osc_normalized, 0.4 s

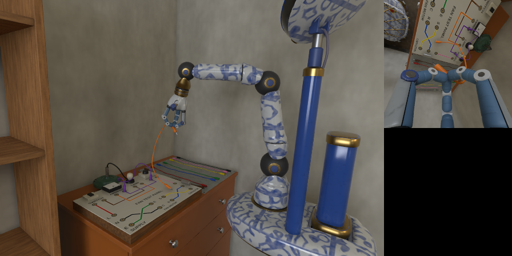R 475 169 1263, 30 -3 -95, 95 -7 30, 1, tips 0 -9 130, 8 2 134, -8 2 134. Base. Camera -158 940 1439, 55 -81 -18, -82 -57 4

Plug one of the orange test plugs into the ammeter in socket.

[0.341, 0.362, -0.433, -0.034, -0.240, -0.046, 1.00, 0.000, 0.000, 0.000, 0.000, 0.000, 0.000, 0.000, 0.000, 0.000, 0.000, 0.000, 0.000]
